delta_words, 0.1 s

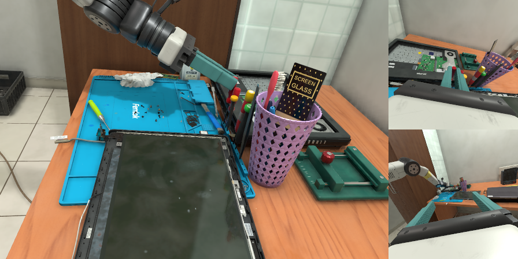R -541 87 94, 83 7 55, 55 -1 -84, 110. L 99 234 559, 91 41 -9, -7 -7 -99, 11. Camera 343, 6 54 84, 99 -12 0

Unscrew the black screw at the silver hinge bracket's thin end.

R right 0 tipaway 0 L down 2 tipaway 0 close 11
